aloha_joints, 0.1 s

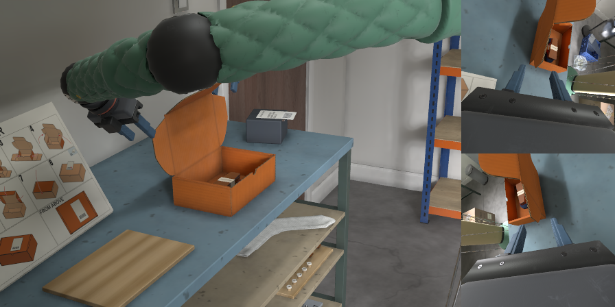R joints 76 21 -87 64 123 -75 -66, 901 33 212, -34 60 -72, 94 24 -24, 51. L joints 78 65 -94 86 132 -64 -66, 795 436 211, -1 -69 -72, -94 -24 24, 50. Torso joints 860. Base. Camera -385 1430 724, 63 -69 -35, -75 -67 -2
[1.354, 1.137, -1.647, 1.498, 2.297, -1.112, -1.158, 0.45, 1.329, 0.371, -1.526, 1.111, 2.154, -1.307, -1.148, 0.47, 0.860, 0.000, 0.000, 0.000]

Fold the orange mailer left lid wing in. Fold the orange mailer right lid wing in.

[1.337, 1.144, -1.645, 1.547, 2.250, -1.035, -1.169, 0.42, 1.311, 0.395, -1.526, 1.187, 2.110, -1.221, -1.137, 0.38, 0.860, 0.000, 0.000, 0.000]
